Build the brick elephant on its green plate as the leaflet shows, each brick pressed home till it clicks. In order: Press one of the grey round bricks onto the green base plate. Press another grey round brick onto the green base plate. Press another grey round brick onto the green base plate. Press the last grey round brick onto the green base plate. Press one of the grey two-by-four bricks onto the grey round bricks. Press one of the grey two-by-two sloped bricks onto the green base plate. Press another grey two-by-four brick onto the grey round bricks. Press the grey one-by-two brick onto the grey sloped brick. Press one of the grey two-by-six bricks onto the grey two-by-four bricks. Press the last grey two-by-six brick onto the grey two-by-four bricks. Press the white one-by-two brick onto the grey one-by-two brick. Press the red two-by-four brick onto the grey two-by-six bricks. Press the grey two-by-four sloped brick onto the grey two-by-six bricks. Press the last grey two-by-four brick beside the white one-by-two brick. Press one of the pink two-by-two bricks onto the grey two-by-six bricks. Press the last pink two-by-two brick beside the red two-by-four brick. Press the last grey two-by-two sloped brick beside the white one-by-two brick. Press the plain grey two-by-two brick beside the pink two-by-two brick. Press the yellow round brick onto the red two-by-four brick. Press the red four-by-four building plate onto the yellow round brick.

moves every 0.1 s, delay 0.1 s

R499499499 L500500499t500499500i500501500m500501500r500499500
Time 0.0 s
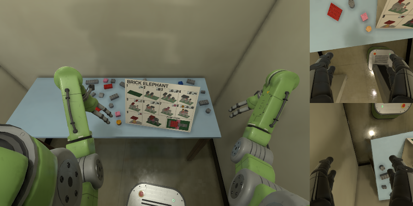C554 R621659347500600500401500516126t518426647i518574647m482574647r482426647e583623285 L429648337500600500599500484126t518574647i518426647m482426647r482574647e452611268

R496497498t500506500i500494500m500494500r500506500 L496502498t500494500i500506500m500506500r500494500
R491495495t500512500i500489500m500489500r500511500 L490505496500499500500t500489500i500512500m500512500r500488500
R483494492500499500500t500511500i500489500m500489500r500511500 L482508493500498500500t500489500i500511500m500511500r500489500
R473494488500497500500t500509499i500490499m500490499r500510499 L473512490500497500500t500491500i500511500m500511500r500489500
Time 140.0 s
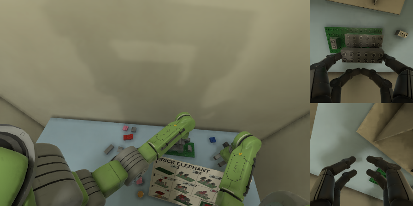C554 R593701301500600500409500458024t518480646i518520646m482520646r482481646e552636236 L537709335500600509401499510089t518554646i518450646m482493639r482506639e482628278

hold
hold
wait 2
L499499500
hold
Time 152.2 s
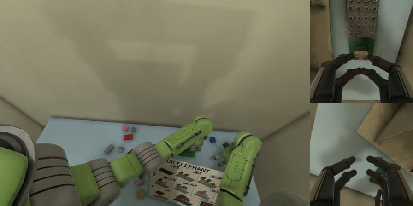C554 R593700302500600500409500458024t518480646i518520646m482520646r482481646e552635236 L561708324508600499510500599025t518519646i518478646m482495641r482505641e495626282

hold
L498502499500499499500
L499505500
L499508500
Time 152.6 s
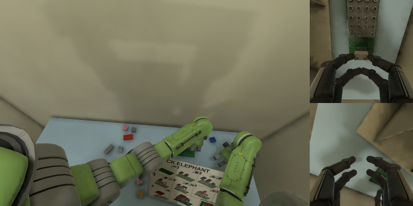C554 R593700302500600500409500458024t518480646i518520646m482520646r482481646e552635236 L561709324509600499509500600025t518519646i518478646m482495641r482505641e494626281

L499509500
L499509499
L499508499
L498506499
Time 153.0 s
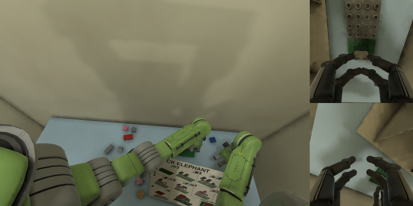C554 R593700302500600500409500458024t518480646i518520646m482520646r482481646e552635236 L561713324509600499509500600025t518519646i518478646m482495641r482505641e495627282

L499503500
hold
L499500499
hold
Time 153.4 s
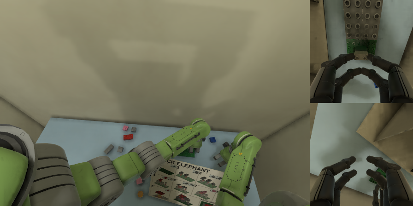C554 R593700302500600500409500458024t518480646i518520646m482520646r482481646e552635236 L561715325509600499509500600025t518519646i518478646m482495641r482505641e496627283

hold
L498503499
L498506498
L497507498
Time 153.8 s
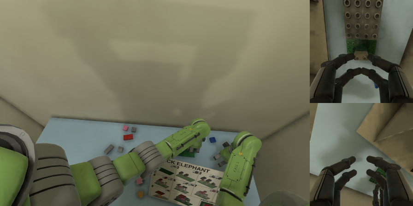C554 R593700302500600500409500458024t518480646i518520646m482520646r482481646e552635236 L560715325509600499509500600025t518519646i518478646m482495641r482505641e496627283

L497507498
hold
L497506498500500500500
L498503498
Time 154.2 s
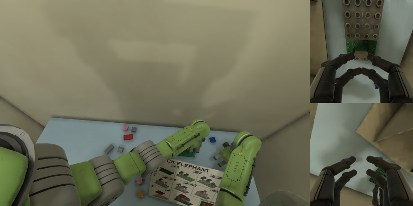C554 R593700302500600500409500458024t518480646i518520646m482520646r482481646e552635237 L561716325509600500509499600025t518519646i518478646m482495641r482505641e496627283

L498500499
L498500499
hold
hold
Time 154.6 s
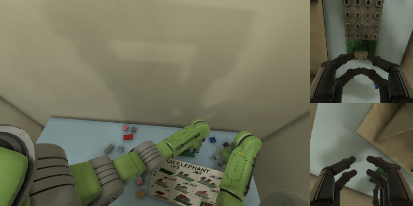C554 R593700302500600500409500458024t518480646i518520646m482520646r482481646e552635236 L560716324509600499509500600025t518519646i518478646m482495641r482505641e496627282

Lt501480492i499530487m500515492r500485492
Lt500493498i500511497m500505498r500495498
L499500499t500501500i500499500m500499500r500501500
L499499499i500499500m500499500
L499498499t500501500i500499500m500499500r500501500
L498496499t500501500i500498500m500498500r500502500
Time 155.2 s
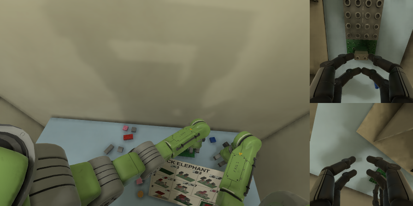C554 R593700302500600500409500458024t518480646i518520646m482520646r482481646e552635236 L560716324509600499509500600030t518522646i518476646m482493641r482507641e496627282

L496491500t500505500i500495500m500492501r500508501
L492486501t500513500i500489501m500480504r500519504
L482484501t500516500i500485500m500474504r500526504
L472484502500499500500t500517500i500482500m500473503r500527503
